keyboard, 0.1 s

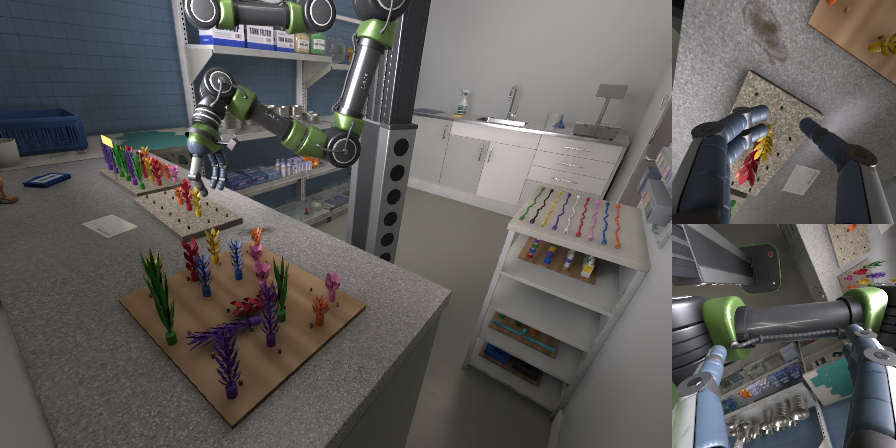R -242 -227 1256, 0 100 0, -91 0 -42, 126, tips 0 -75 146, 12 74 147, -12 74 147. L -298 288 744, 0 100 1, -27 0 -96, 33, tips 0 26 145, 12 -24 147, -12 -25 146. Base. Camera 1324, 3 45 89, 100 -6 0

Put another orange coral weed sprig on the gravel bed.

L> d19 f2 s14
